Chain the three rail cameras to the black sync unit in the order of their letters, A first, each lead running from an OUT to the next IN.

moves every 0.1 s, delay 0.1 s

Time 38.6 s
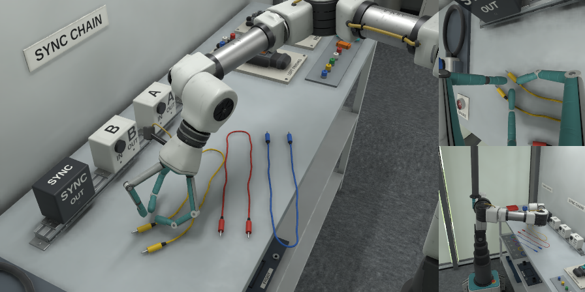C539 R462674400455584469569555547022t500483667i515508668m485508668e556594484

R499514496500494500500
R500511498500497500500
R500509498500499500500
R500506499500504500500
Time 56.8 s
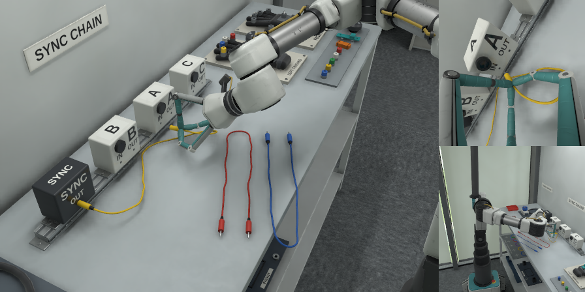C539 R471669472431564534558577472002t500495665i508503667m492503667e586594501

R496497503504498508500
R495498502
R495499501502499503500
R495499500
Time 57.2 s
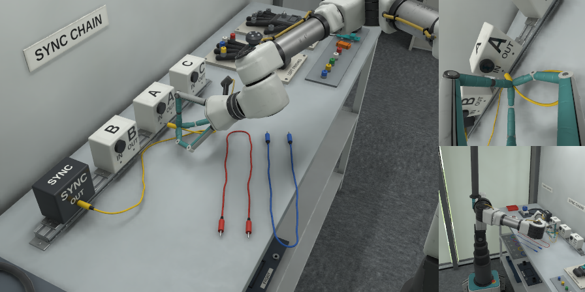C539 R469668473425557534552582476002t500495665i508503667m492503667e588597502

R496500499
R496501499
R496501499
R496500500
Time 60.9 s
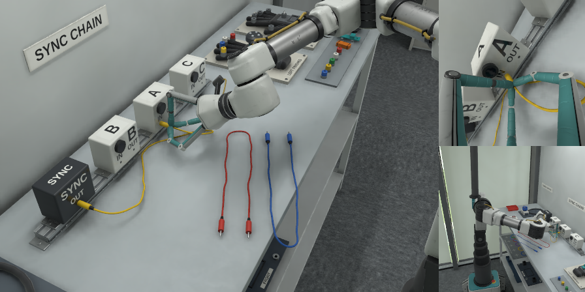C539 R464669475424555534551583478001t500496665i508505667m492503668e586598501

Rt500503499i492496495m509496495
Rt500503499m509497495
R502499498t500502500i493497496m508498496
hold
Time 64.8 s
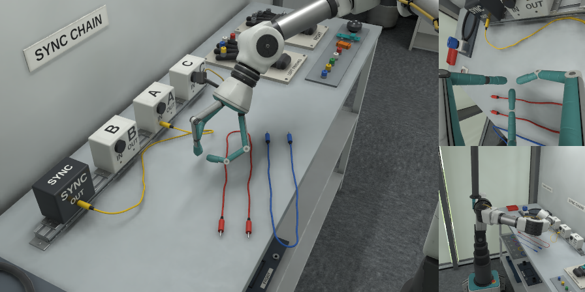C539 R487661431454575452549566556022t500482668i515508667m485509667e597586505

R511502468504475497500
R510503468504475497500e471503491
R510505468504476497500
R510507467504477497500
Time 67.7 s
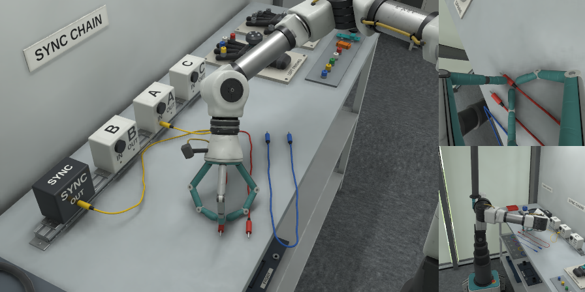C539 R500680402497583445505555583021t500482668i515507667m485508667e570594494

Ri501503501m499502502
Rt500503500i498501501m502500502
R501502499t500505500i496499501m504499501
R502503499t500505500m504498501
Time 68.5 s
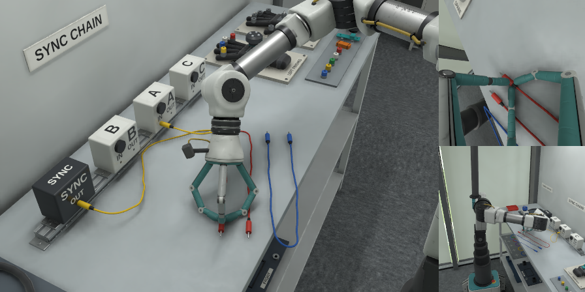C539 R500680402497583445506555583009t500489667i510505667m490505667e570594494

R500497500t500502499i498500499m502500499
R499489500500502499500t500505497i496499497m505499497
R497476502500505500500t500506497i496499497
R493466504499509500500t500504498i494497497m506497497
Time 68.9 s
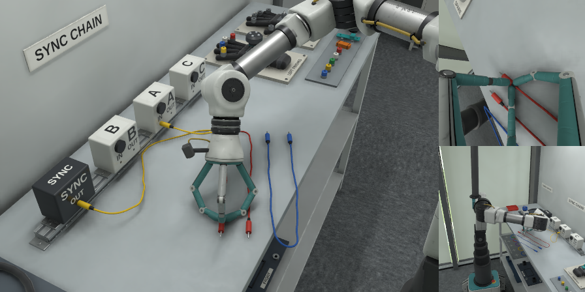C539 R500679402497583445506555583006t500490667i509504667m492504667e570594494

R490465507498514501500t500503499i493497497m506497497
R488469509497519501500i493497496m507497496
R486477511497523501500t500504499i492497496m508497496
R485483512496524501500
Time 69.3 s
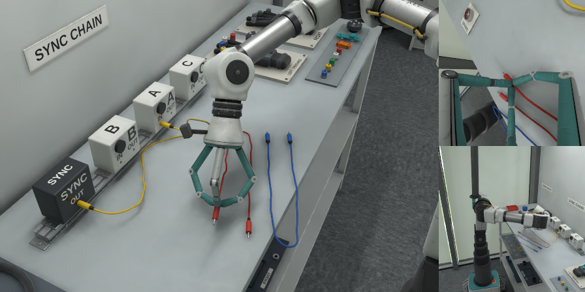C539 R497669404489583445517556581004t500493665i508504667m492503667e574589496

R485490511496525501500
R485494511496525502500i492496495m509496495e515488506
R486496510497525502500t500503499i491496495e513485505
R486497510497525502500t500501500i494498497m506498497e508482502
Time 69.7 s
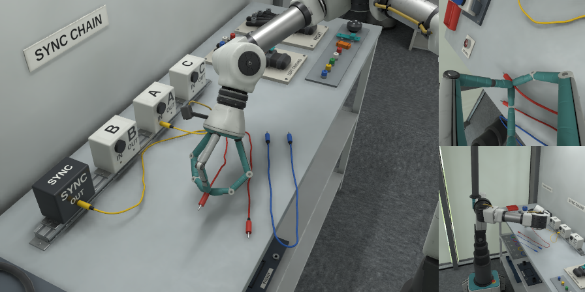C539 R491665408473580447537560571001t500496664i508503667m492503667e579585499

R486498510497525502500e503481499
R485498510497525502500e501476498
R485498509497525502500e495472494
R485498509498525502500e490465490
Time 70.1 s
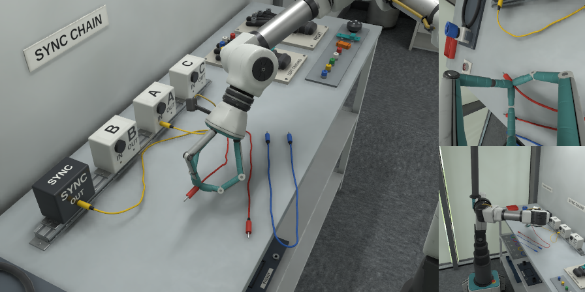C539 R485665413457577454554563556002t500496665i508503667m492503668e581578499

R485498508498525502500t500502500i492497496m508497496
R485498509498526502500t500502499
R485498508498526502500t500503499i491496495m509496495
R484498509498526503500
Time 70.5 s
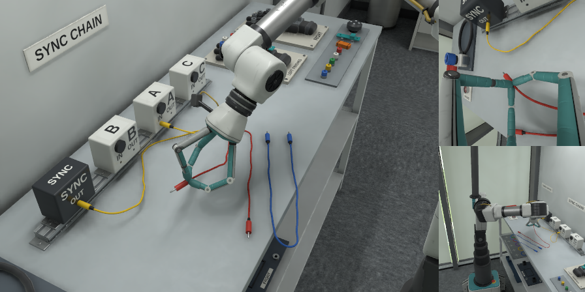C539 R480664416445575464564566540001t500496665i508503668m492503668e577567495

R483498509498526503500
R482498510499526504500
R482497509499526504500
R481497509499526505500e482522493
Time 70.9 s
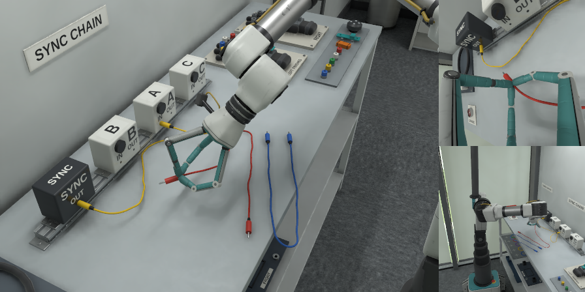C539 R473664421434573481571568517001t500496665i508503668m492503668e573570494

R481498509499526505500
R481499509499526504500
R480501508499526504500
R478503509500525504500
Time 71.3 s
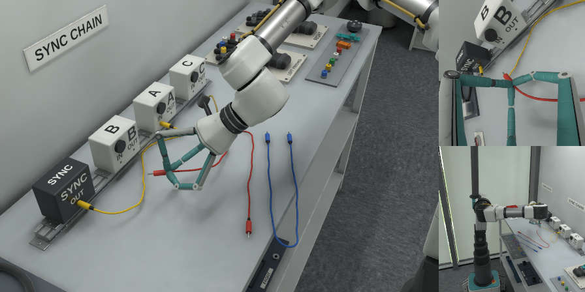C539 R467664426428570500570572496001t500496665i508503668m492503668e567577491

R478505509500523504500e472516481
R479507509500521503500
R480508508500517503500
R481510507500514502500
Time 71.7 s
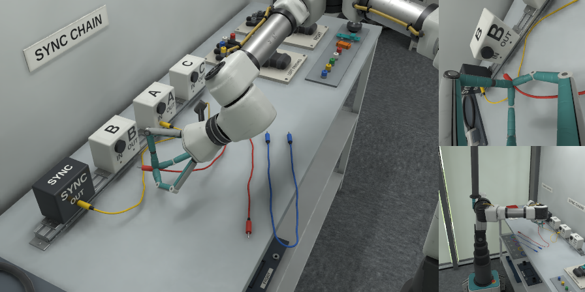C539 R460665430428567518563574478001t500496665i508503668m492503668e558582485

R483510507501511502500
R486509506501509501500
R491505503
hold
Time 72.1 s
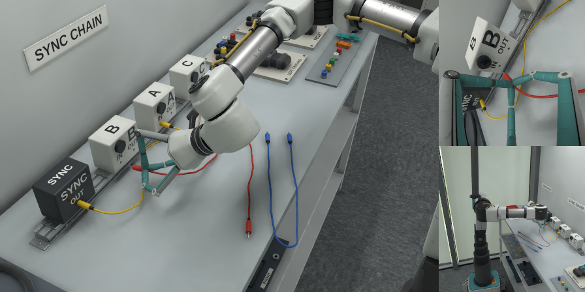C539 R454668434430566528558575469001t500496665i508503668m492503668e552587481

hold
hold
R496498502502502504500
R493498505503503507500
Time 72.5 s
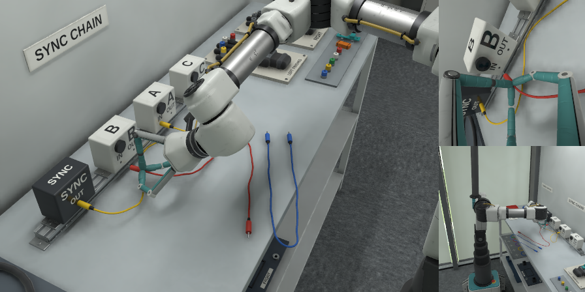C539 R453669434431566530557575468001t500496665i508503668m492503668e551588480

R492498505
R493498503
R495499502
R496501500
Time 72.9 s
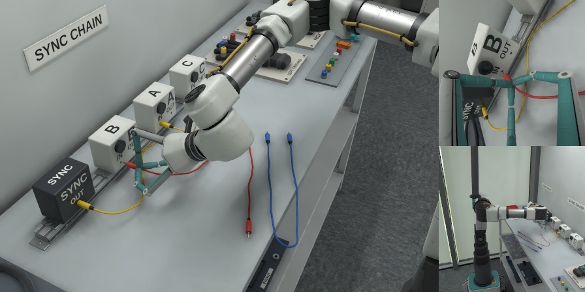C539 R450669436428561533552579468001t500496665i508503668m492503668e550589479

R496502499
R497502499
R497501499
R497499500
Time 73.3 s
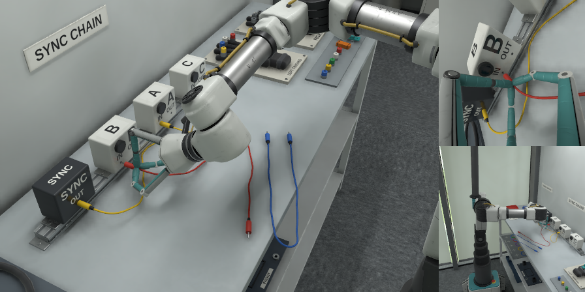C539 R449669437428560534552579468001t500496665i508503668m492503668e550590478

R496498501e499497499
R496498501
R497498501
hold
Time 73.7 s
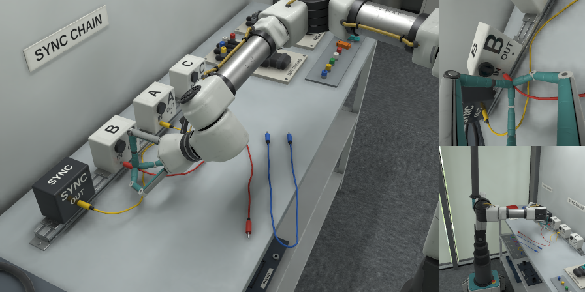C539 R448669437428560533552579468001t500496665i508503668m492503668e549589478

hold
hold
hold
R497499501
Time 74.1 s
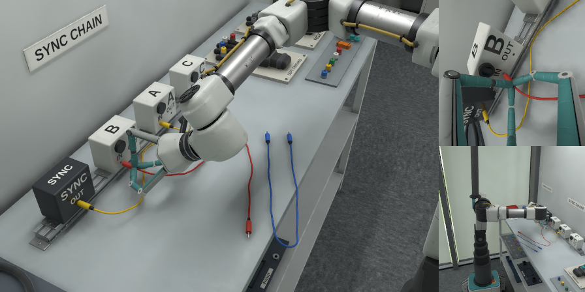C539 R448669437428560533552579468001t500496665i508503668m492503668e549589478

R495499502
R493499503
R491499503
R490499504
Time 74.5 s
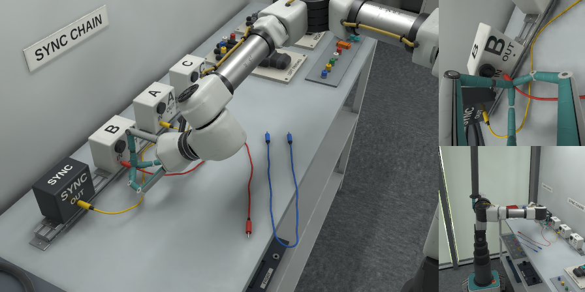C539 R447669438428560534552579468001t500497664i508504668m492504668e549589478

R489499505
R489499505
R488499505
R486499507
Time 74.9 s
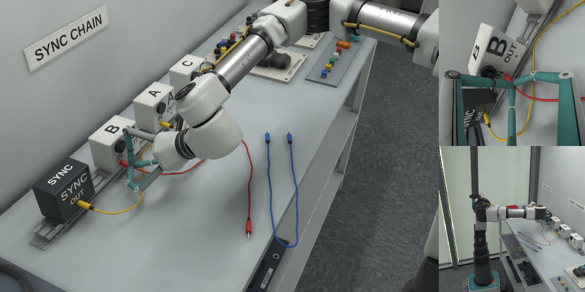C539 R445669438428561533552579468001t500497663i508505667m492505667e549589478

R485500508
R483500509
R482500509
R482500509t500497503i493494499m506494499
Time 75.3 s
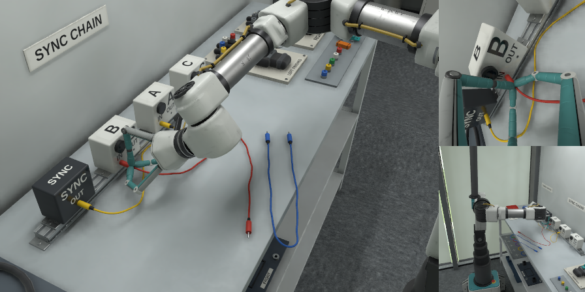C539 R445669438428561533552579468002t500499662i509507665m492507665e549590478

hold
hold
hold
R487501507
R491501505
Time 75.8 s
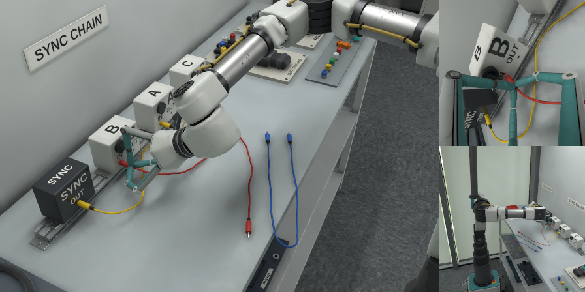C539 R444669438428561533552579468003t500500661i509508664m493508664e549590477

R494501503
R498501502e501498501
R501500500
R503500499
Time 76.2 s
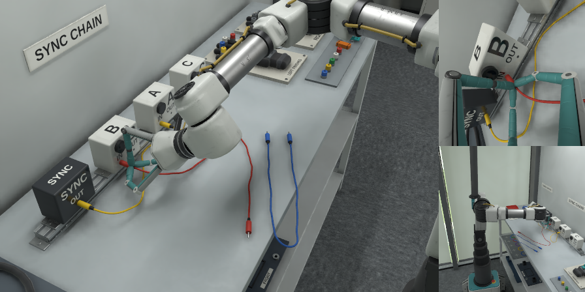C539 R445669438427560533552580469002t500499662i509506665m493506665e549590477

R504500498
R504500498t500500501i491495497m508495497
R504499498
Rt500503499i490496495m509496495
